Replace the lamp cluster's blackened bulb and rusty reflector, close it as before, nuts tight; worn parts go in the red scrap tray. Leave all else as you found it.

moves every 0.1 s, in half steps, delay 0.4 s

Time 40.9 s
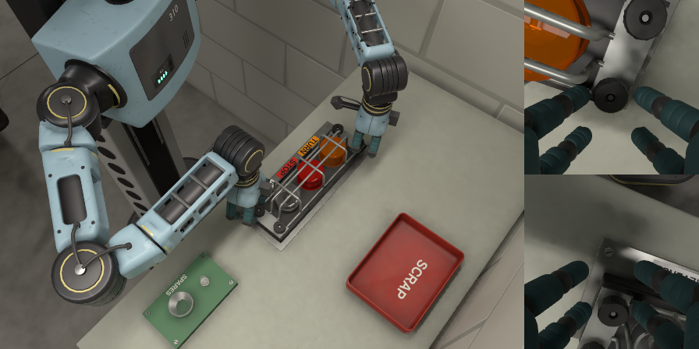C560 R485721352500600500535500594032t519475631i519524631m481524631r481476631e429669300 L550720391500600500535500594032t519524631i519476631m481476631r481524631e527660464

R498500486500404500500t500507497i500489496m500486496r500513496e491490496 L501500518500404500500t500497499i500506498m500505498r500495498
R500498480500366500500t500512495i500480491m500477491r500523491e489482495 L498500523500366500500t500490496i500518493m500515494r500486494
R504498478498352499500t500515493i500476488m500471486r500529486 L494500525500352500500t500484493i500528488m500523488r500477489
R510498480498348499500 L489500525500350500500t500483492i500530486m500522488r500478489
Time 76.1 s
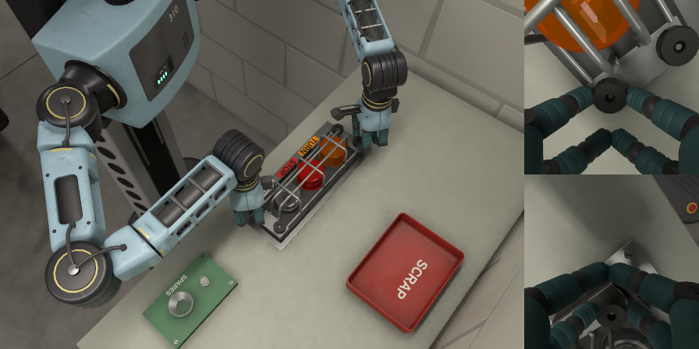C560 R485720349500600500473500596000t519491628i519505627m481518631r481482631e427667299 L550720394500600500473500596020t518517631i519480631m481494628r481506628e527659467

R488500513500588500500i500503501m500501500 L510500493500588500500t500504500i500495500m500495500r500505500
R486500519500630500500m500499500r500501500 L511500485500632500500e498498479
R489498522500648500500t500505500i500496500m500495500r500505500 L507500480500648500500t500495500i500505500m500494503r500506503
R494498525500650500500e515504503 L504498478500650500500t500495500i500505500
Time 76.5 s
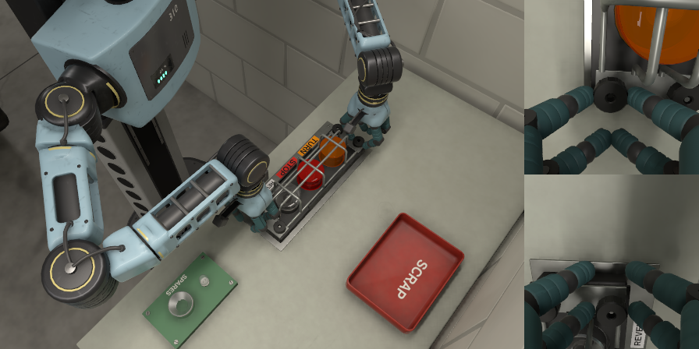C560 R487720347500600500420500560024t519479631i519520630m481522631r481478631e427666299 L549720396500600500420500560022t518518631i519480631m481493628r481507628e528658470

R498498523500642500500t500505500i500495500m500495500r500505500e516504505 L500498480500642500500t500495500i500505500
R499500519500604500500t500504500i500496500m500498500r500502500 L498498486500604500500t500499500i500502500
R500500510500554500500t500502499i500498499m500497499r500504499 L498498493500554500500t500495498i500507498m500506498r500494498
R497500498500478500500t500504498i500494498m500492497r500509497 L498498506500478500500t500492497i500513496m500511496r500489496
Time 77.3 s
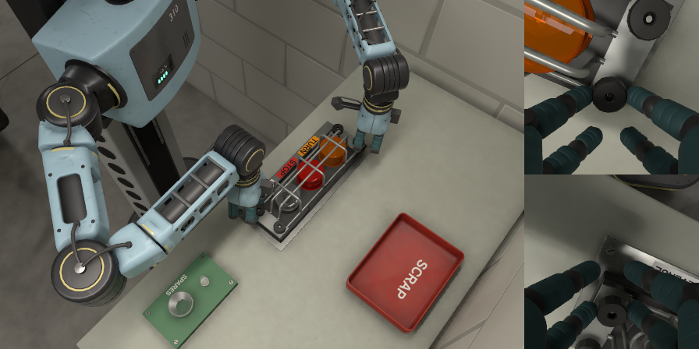C560 R485720352500600500531500595016t519484631i519517631m481520631r481481631e429667300 L551720391500600500531500595022t518518631i519479631m481486631r481514631e527659464

R510498483500358500500t500500501i500499499 L487498521500358500500t500493497i500512496m500504498r500496498e501500518
R508498489500396500500t500497501i500503501m500490496r500510496 L489498515500394500500t500497499i500504499m500502499r500499499e501500513
R504498498500446500500t500491502i500511503m500498499r500502499 L494498508500446500500t500501500i500499500m500499500r500501500e500498507
R495498506498522499500t500487502i500515504m500503500r500497500 L503498500500522500500t500503500i500496500m500497500r500503500e499500494
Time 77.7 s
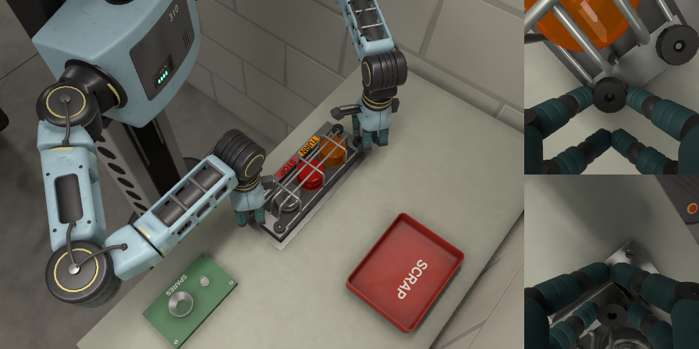C560 R485720349500600500473500596000t519491628i519506627m481518631r481482631e427666299 L550720394500600500473500596020t518517631i519480631m481494627r481506628e527659467

R488498513498588499500t500490502i500513503m500504500r500496500 L509498492500588500500t500504500i500495500m500495500r500504500
R486498519498632499500i500508502m500504500 L511498485500632500500r500504500
R488500523500648500500t500503501i500497501m500497501r500499500 L507500480500648500500t500496500i500505500m500494503r500506503e498498472
R494500525500650500500i500497500e515508503 L504500478500650500500t500496500i500505500
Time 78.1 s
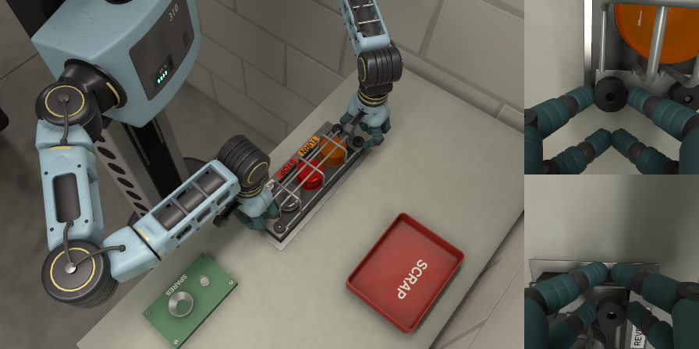C560 R487720347500600500420500560005t519488629i519509628m481518631r481481631e427665299 L549720396500600500420500560022t518518631i519480631m481493628r481507628e528659470

R498500523501642498500t500505500i500496500e515510506 L501498478500642500500t500496500i500505500
R500498517500602500500t500501500i500499500m500498500r500502500e512506504 L498498486500602500500t500499499i500503499r500500501
Rt500503498i500495498m500493497r500507498e506506502 Lt500496498i500508497m500506498r500494498
R499498504500520500500t500506497i500490496m500488495r500512496 L497500498500520500500t500492497i500514495m500512495r500488495
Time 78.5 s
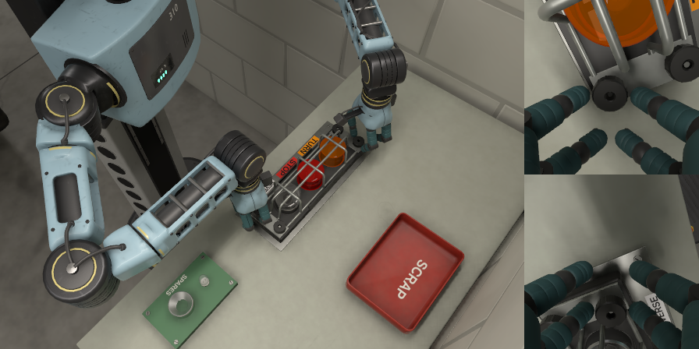C560 R485720349500600499467501595025t519479631i519520631m481522631r481477631e427667299 L550720394500600500467500595028t518521631i519477631m481488628r481512628e527659468

Rt500508497i500487495m500485494r500514495 Lt500492497i500515495m500512495r500488495
Lt500491498i500515495m500509497
Rt500502499i500495498r500512496 L498498503
R498498496500476500500 L498498506500476500500
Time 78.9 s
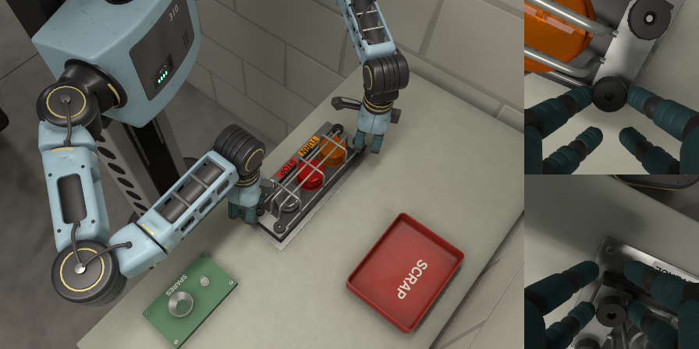C560 R485720352500600500530500595016t519484631i519516630m481519632r481479631e429668300 L551720391500600500530500595022t518518630i519479631m481486630r481513630e527658464

R498498489500432500500i500499500 L499498514500432500500t500491497
R499498482500388500500 L497498520500388500500
R501498478500360500500 L495498524500360500500
R507498478500350500500 L491498526500352500500e502502524
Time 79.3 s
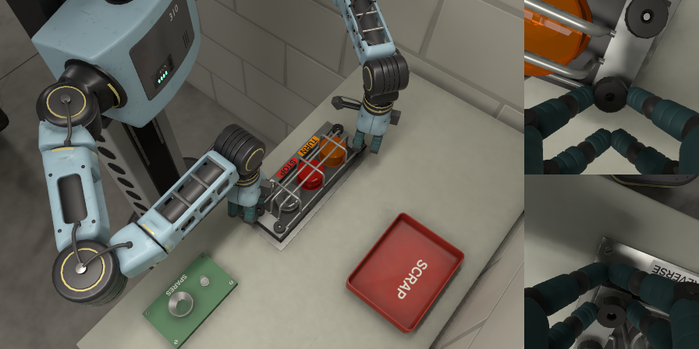C560 R485720352500600500532500595000t519491628i519505626m481518631r481481630e429668300 L551720391500600500532500595020t518517631i519481631m481494628r481506628e527658464

R510498480500350500500 L488498523500350500500e501500526
R511498485500376500500t500500501i500501500m500487495r500510496 L487498518500376500500t500496499i500508498m500502499r500497499e500500520
R508498493501418498500t500495502i500507503m500494498r500505499 L491498513500418500500t499500500i500499500m500499500r500499500e501496508
R500498503500484497500t500490503i500515504m500502500r500499501e504492501 L498498503500486500500t500502500i500498500m500498500r500502500
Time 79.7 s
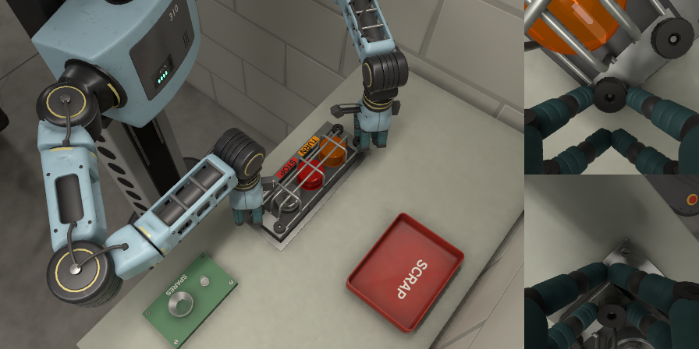C560 R485720350500600500483500599000t519490628i519505626m481518631r481481630e427667300 L551720393500600500483500599020t518517631i519481631m481494628r481506628e527659467

R493498510498558499500t500489502i500516504m500504500r500497501 L506500495500558500500t500504500i500496500m500496500r500504500
R487498518498612499500m500504500 L509500487500612500500t501504500i500496500m500496500r500505500
R486500522500642500500m500503500r500497500 L510500483500642500500t500503500i500498500
R489500525500650500500t500504500i500496500m500496500r500504500 L507500480500650500500t501495500i500505500m500495503r500505503e497498473
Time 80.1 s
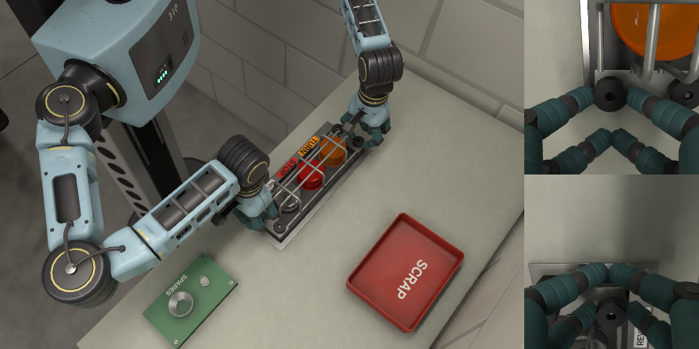C560 R486720347499600500422499562001t519489629i519507627m481518631r481481630e427666299 L549720396500600500422500562021t518518631i519480631m481493628r481507628e528658470

R495500524500650500500t500504500i500496500 L501498478500650500500t500495500i500505500r500504503
R499498522500626500500t500504500i500496500 L499498482498624499500t500495500i500505500
R499498514500584500500t500499500i500499500m500499500r500501500 L497498488500582500500t500499500i500503499m500501500r500499500
R499498504500516500500t500502499i500496498m500494498r500506498 L498498499500516500500t500496498i500509497m500507497r500493497
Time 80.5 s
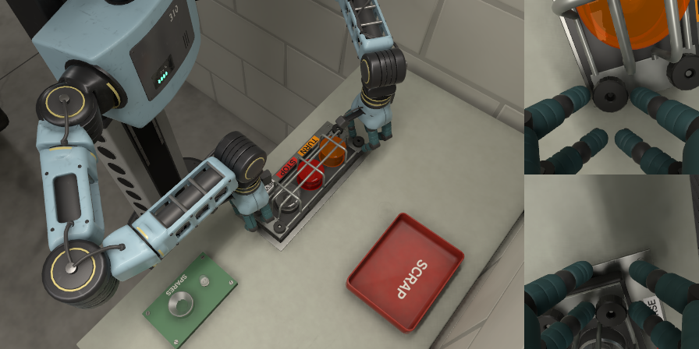C560 R485720349500600500457501590027t519478631i519521631m481522631r481478631e427666299 L550720395500600500457500590030t518522631i519476631m481489628r481511628e528659468

R499498492500442500500t500505498i500491497m500489496r500511496 L499498512500442500500t500492497i500514495m500513495r500488495
R499500482500386500500t500508497i500487495m500485494r500515494e486486495 L499500522500386500500t500491496i500514495m500512495r500488495e501500518
R501498478500358500500 L497498525500358500500t500490497i500515495m500509497r500491497e501500526
R505498479500350500500i500494498r500514495 L491498526500350500500e502494524
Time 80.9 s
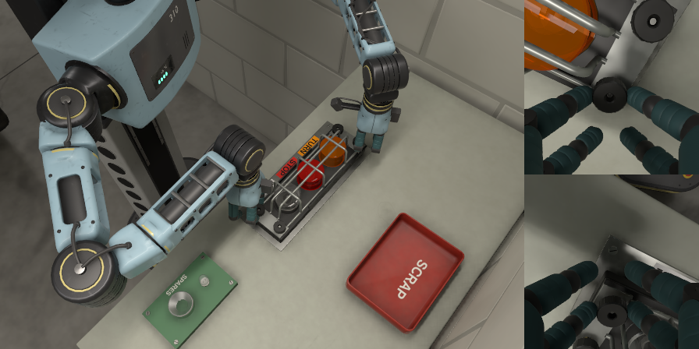C560 R485720352500600499529501596019t519482631i519517631m481520631r481480631e429668300 L551720391500600500528500596023t518518631i519479631m481485631r481515631e527659464

R511498481500350500500t500501500i500498499m500486495 L488498523500350500500
R511498485500374500500t500499501i500501501m500487496r500512496 L489498519500374500500t500496499i500508498m500503499r500497499
R508498493500416500500t500495502i500508503m500494498r500506498 L491498513500418500500t500500499i500499500m500500499r500500499
R500498503500484500500t500490503i500515505m500501500r500499500 L498498503500484500500t500502500i500498500m500498500r500502500
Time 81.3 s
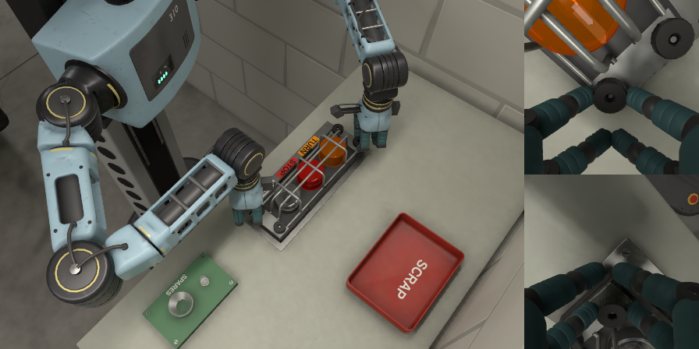C560 R485720350500600500483500599001t519489628i519507627m481518631r481482631e428667299 L550720393500600500483500599020t518517630i519481631m481494628r481506628e527659467

R492498511500558500500t500490502i500516504m500504500r500496500 L505500496500558500500t500504500i500496500m500496500r500504500
R487498518500614500500m500504500 L511500488500612500500i500496500m500496500r500504500e498502479
R486498522500642500500r500497500 L510500483500642500500i500498500e498496472
R491500523500650500500t500504500i500496500m500496500r500499500e512502504 L507498478500650500500t500496500i500505500m500494503r500505503
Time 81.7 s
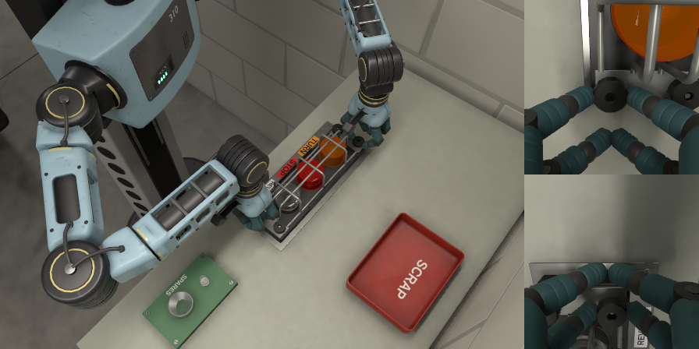C560 R486720347500600500422500562002t519488629i519507627m481518631r481481631e427666299 L549720396500600500422500562021t518518631i519480631m481493628r481507628e528658470

R494500525500650500500i500495500m500496500 L501498478498650499500i500505500
R499498522500626500500m500496500 L499498482498626499500t500496500i500505500
R499498514500582500500t500499500i500499500m500499500r500501500 L498498489500584500500t500499500i500503499m500501500r500499500
R500500503500514500500t500502499i500495498m500494498r500506498 L498498499500516500500t500496498i500508497m500507497r500493497
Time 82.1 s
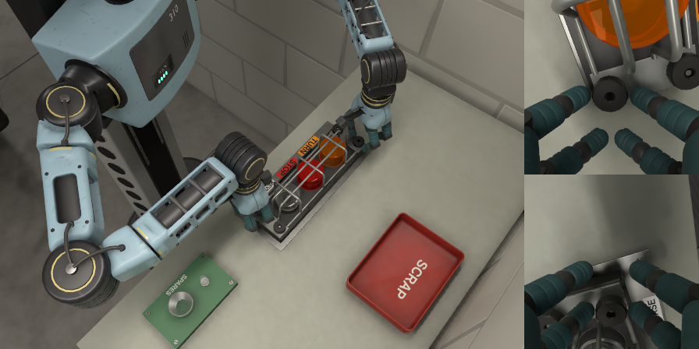C560 R485720349500600500457500590027t519478631i519521631m481522631r481478631e427666299 L550720395500600500457500590029t518522631i519476631m481490628r481511628e527659468

R497500490500442500500t500506498i500490496m500489496r500511497 L499498512500442500500t500493497i500514495m500513495r500488495
R499500482500388500500t500508497i500487495m500485495r500514496 L497498520500386500500t500492497i500515495m500512495r500488495e501502518
R501498478500358500500i500491496m500486495 L495498526500358500500t500491497i500515495m500509496e502498524
R505498479500350500500i500495498 L491498526500350500500e502494524
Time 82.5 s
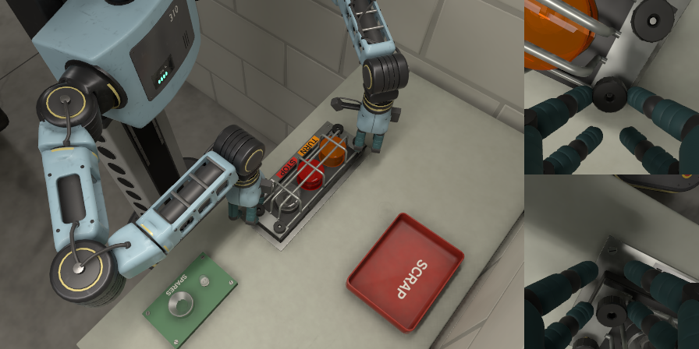C560 R485720352500600500529500596018t519482631i519517631m481520631r481477631e429667300 L551720391500600500529500596023t518518631i519479631m481485631r481514631e527658464

R510498480500350500500t500501500i500499500 L488498523500350500500
R511498485500374500500t500499501i500501501m500488496r500510497 L487498518500374500500t500496499i500508498m500503499r500497499
R508498493498418499500t500495502i500508503m500495498r500505499 L491498513500418500500t500501500i500499500m500499500r500499500
R502498501498484499500t500490502i500514504m500502500r500499500 L498498503500484500500t500502500i500498500m500498500r500502500
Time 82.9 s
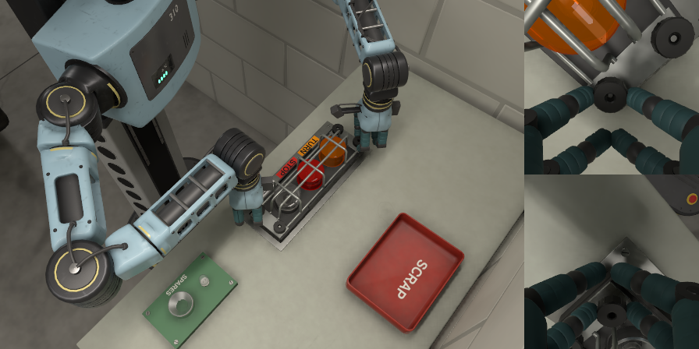C560 R485720350500600500483500599001t519489628i519506627m481518631r481481630e427666299 L551720393500600500483500599020t518517630i519481631m481494628r481506628e527659467

R491498508498558499500t500489503i500515504m500504501r500497501 L505498496500558500500t500504500i500496500m500496500r500504500
R487500518500612500500t500493502m500504501r500497501e502500501 L509500487500612500500r500504500e501500478
R486500522500642500500t500497501i500506501 L510500483500642500500i500499500e498496472
R489500525500650500500t500505500i500496500m500495500r500505500 L505500479500650500500t501496500i500505500m500495503r500506503
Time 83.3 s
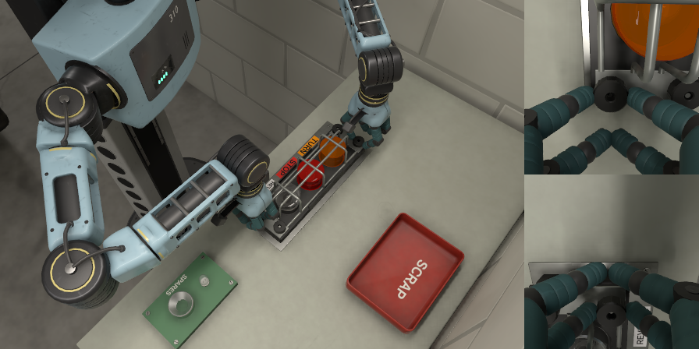C560 R486720347500600500422500562002t519488629i519507627m481518630r481481630e427666299 L549720396500600500422500562021t518518631i519480631m481493628r481507628e528658470

R494500525500650500500i500495500 L501498478500650500500t501496501i500505500m500495503r500505503
R499498522500626500500t500506500m500494500 L499498482500626500500i500505500
R499498514500584500500t500501499i500499499m500497499r500503499 L498498489500584500500t499500500i500502500m500499501
R499498504500516500500t500503498i500495498m500492497r500508497 L497498500500516500500t500497498i500507498m500505498r500495498
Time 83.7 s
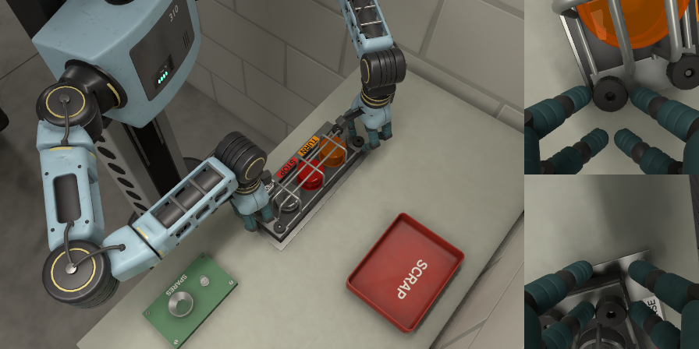C560 R485720349500600500457500590026t519478631i519521631m481522631r481478631e427666299 L550720395500600500457500590028t518522631i519477631m481490628r481510628e528658468

R497500490500442500500t500506497i500490496m500486495r500513495 L499498512500442500500t500493497i500513496m500511496r500489496e500494510
R497498483500386500500t500507497i500489495m500484494r500515494 L497498520498386499500t500491496i500516494m500513494r500486494
R501498478500358500500i500492497m500485494 L495498526500358500500t500492497m500510496r500490496
R505498479500350500500r500514495e491488496 L491498526500350500500t500491497i500515494m500507497r500493497
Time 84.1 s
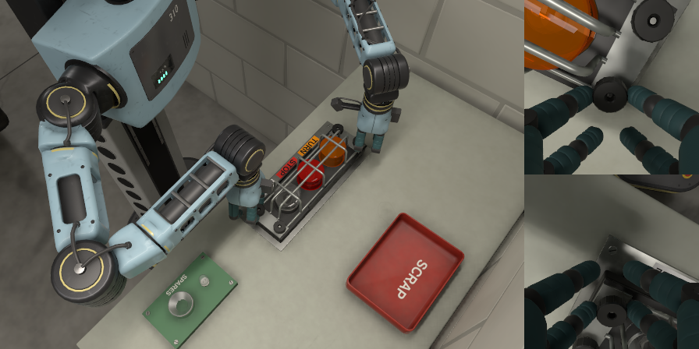C560 R485720352500600500529500596016t519484631i519516631m481519632r481481632e429668300 L551720391500600500529500596023t519519631i519479632m481485631r481515631e527659464

R510498480500350500500e497486498 L488498523500350500500
R509498487500376500500 L487498518500376500500
R506496492500422500500 L491496513500422500500
R501494498 L495494506
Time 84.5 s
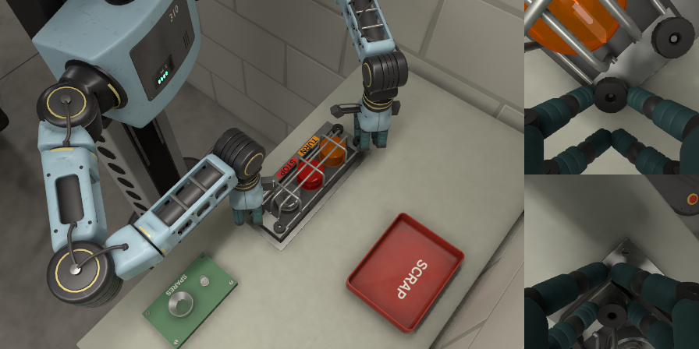C560 R485720350500600500483500599000t519491628i519506626m481518631r481482631e427667299 L551720393500600500483500599020t518517630i519481631m481494628r481506628e527658467

R499490502 L498490503
R499488502 L498488503
hold
hold
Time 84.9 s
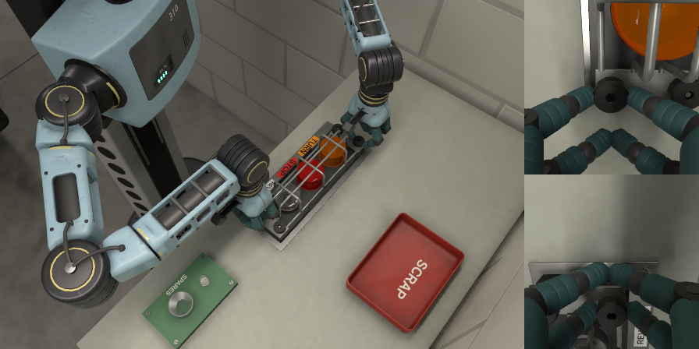C560 R486720347500600500422500563000t519491628i519505626m481518631r481482631e427665299 L549720396500600500422500563020t519517630i519481631m481494628r481506628e528658470

L499498502
hold
hold
hold
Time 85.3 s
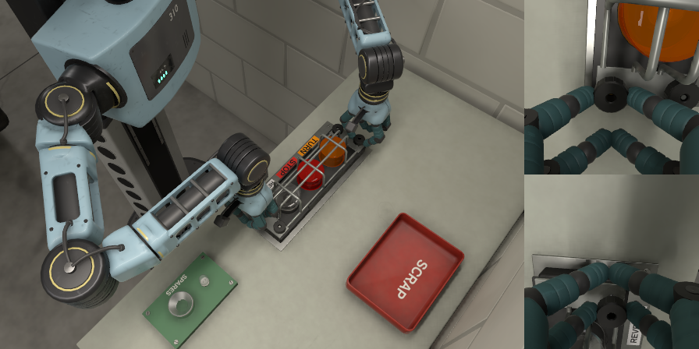C560 R487719347500600500419500559000t519491628i519505626m481518631r481482631e427665299 L549718397500600500419500559020t519517630i519481631m481494628r481506628e528658470

hold
hold
L497500500
hold
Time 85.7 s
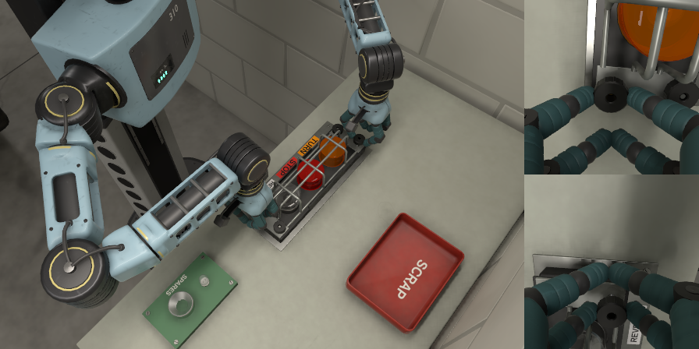C560 R487718347500600500419500559000t519491628i519505626m481518631r481482631e427665299 L549718397500600500419500559020t519517630i519481631m481494628r481506628e528658470

hold
L499498502
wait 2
R497486500498496499500 L500486503500496500500
R494476495500494500500 L506476505500494500500
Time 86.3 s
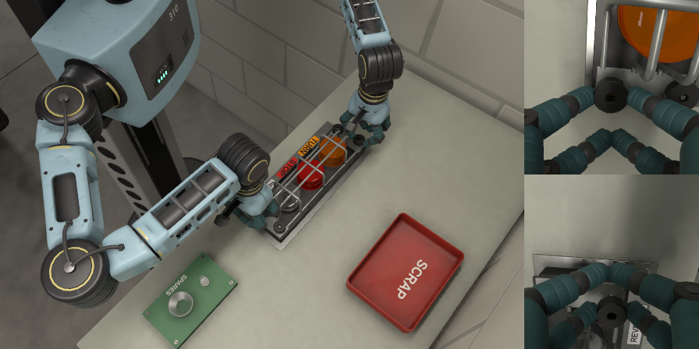C560 R487718347500600500419500559000t519491628i519505626m481518631r481482631e427665299 L549718396500600500419500559020t519517630i519481631m481494628r481506628e528658470

R479476482 L525476513
R460484466500496500500 L545486523500496500500
R443496449 L567496534
R437504441 L579504538
R445522447 L571520535
R458540462 L553538526
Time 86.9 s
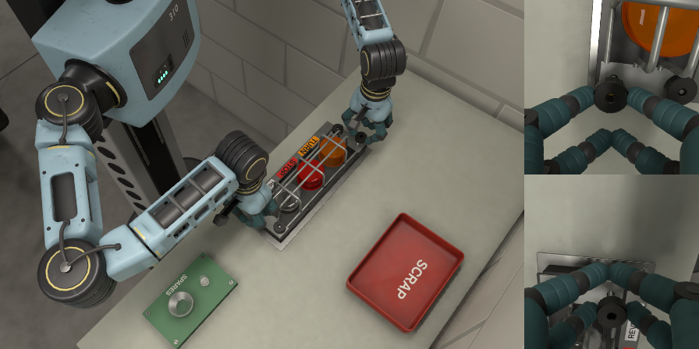C560 R486716346500600500418500557000t519491628i519505626m481518631r481482631e426664299 L550716397500600500418500557020t519517630i519481631m481494628r481506628e528657470

R475556479 L530556517
R487562491 L513562509e499522492
R495552496 L502554504
R497536500r500514495 L499538502t500493498i500511496m500505498r500495498
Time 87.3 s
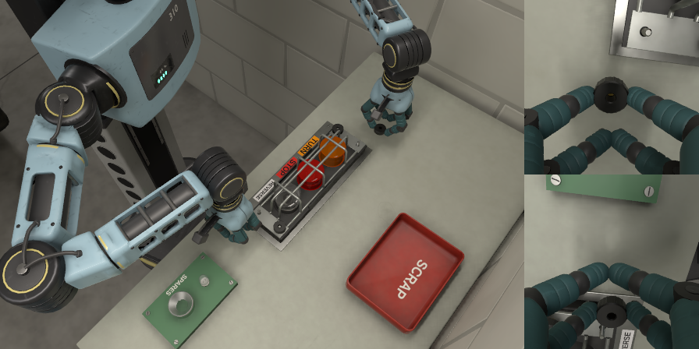C560 R476716337500600500418500557000t519491628i519505626m481518631r481482631e411661297 L562716402500600500417500556020t519517630i519481631m481494628r481506628e528658471

R499520502t500496502i500505502m500491497r500509497 L499522502t500498500i500504499m500502500r500498500
R500510503t500489503i500514504m500501499r500500499 Lt500501500i500499500m500499500r500501500
Rt500484503i500519504m500507500r500493500 L498504503t500503500i500497500m500497500r500503500
Ri500516503m500508500r500492500 Lt500505500i500495500m500495500r500505500
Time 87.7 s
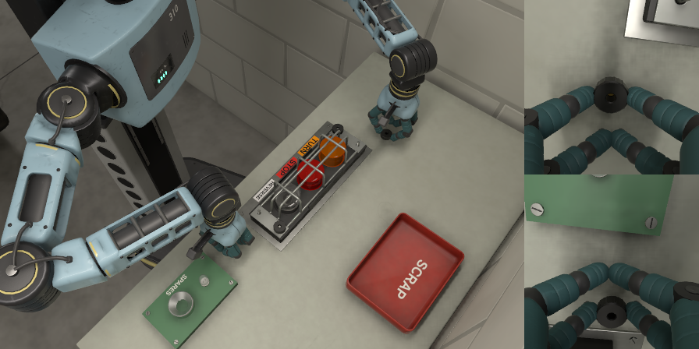C560 R474726334500600500417500556000t519491628i519505626m481518631r481482631e407663297 L566726404500600500418500557020t519517630i519481631m481494628r481506628e527661470

Lt500509500i500492500m500486502r500514502
Rm500503500 Lt500505500i500496500m500485502r500515502
Rr500499500 Lm500487502r500512502
Lr500508501
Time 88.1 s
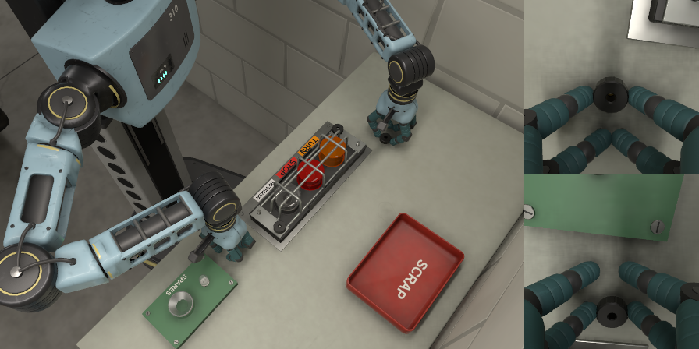C560 R474729334500600500417500556019t519481630i519516630m481520631r481480631e407664297 L566729404500600500418500557024t519519630i519479631m481492628r481508628e527662469

Lm500496501
hold
hold
Lm500499500
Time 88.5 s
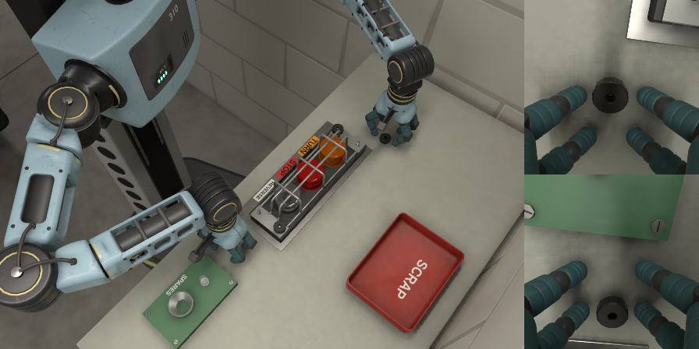C560 R474729334500600500417500556035t519474631i519525631m481526631r481474631e407664297 L566729404500600500418500557036t519526631i519474631m481479630r481521630e527663470

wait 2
R498480503 L499480502
R499462502 L497458500
R499436502 L496434502
R503424502500502500500i500499500m500499500 L490422503500502500500i500501500m500501500
R516430505500506500500t500504499i500494499m500494499r500506499 L475430504500506500500t500497500i500506499m500506499r500494499
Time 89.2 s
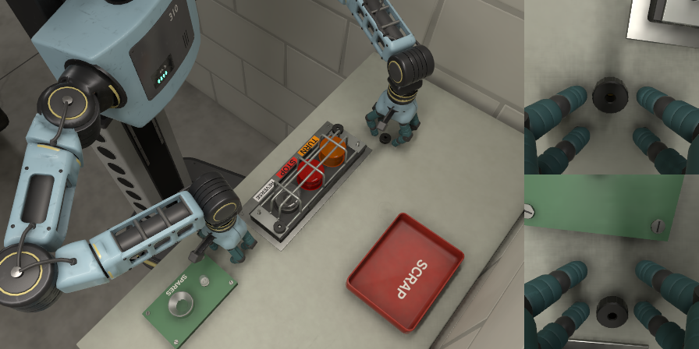C560 R474729334500600500417500556035t519474631i519526631m481526631r481474631e407664297 L566729404500600500418500557036t519526631i519474631m481474631r481526631e527663470

R534448508500512500500t500501500i500499500m500499500r500500501 L455450504500512500500t500501500i500501500m500501500r500500501
R562472513500520500500i500501500r500500501 L425474504500520500500t500497500i500506499m500506499r500494499e502484534
R584488517500526500500r500499500e591510505 L402490505500526500500t500500501i500498500m500498500r500502500e499490542
R595498520500528500500e599512511 L391500507499528502500r500502500e500496540
